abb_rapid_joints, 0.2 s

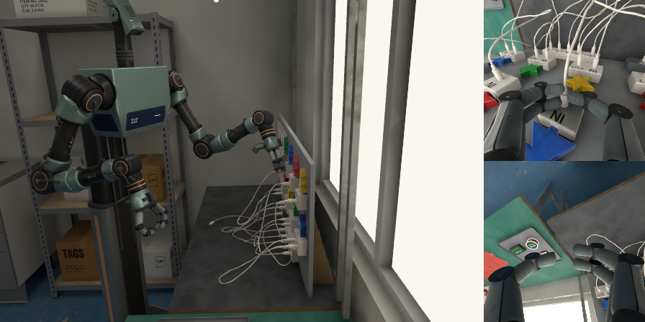R joints -31 13 138 7 -85 -81, 333 -261 219, 37 0 -93, 0 100 0, 22, tips 0 -20 129, 12 19 131, -12 19 131. L joints 21 9 101 25 -96 -59, 592 216 307, 41 -28 -87, -31 85 -42, 4, tips 0 12 131, 12 -8 130, -12 -10 132. Torso joints 888. Base. Camera 1029 -1083 740, -41 87 -27, 91 41 -3
T_ROB_R: MoveAbsJ [-30.5,12.7,138.5,7.5,-85.3,-80.6], vmax, fine, tool0;
T_ROB_R: g_MoveTo 22.1;
T_ROB_R: Set_thumb [0.0,-19.9,129.5];
T_ROB_R: Set_index [11.5,19.4,130.6];
T_ROB_R: Set_middle [-11.5,19.2,130.8];
T_ROB_L: MoveAbsJ [20.9,8.7,100.8,25.1,-95.7,-59.1], vmax, fine, tool0;
T_ROB_L: g_MoveTo 4.2;
T_ROB_L: Set_thumb [0.0,12.1,130.7];
T_ROB_L: Set_index [11.5,-7.8,130.0];
T_ROB_L: Set_middle [-11.5,-10.5,132.3];
Set_torso [888.0];
Set_base [0.0,0.0,0.0];

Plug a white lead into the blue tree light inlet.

T_ROB_R: g_MoveTo 22.3;
T_ROB_R: Set_thumb [0.0,-19.8,129.1];
T_ROB_R: Set_index [11.5,19.2,130.5];
T_ROB_R: Set_middle [-11.5,19.2,130.9];
T_ROB_L: g_MoveTo 1.9;
T_ROB_L: Set_thumb [0.0,14.2,127.7];
T_ROB_L: Set_index [11.5,-13.8,129.0];
T_ROB_L: Set_middle [-11.5,-13.0,129.3];
Set_base [0.1,0.0,0.0];
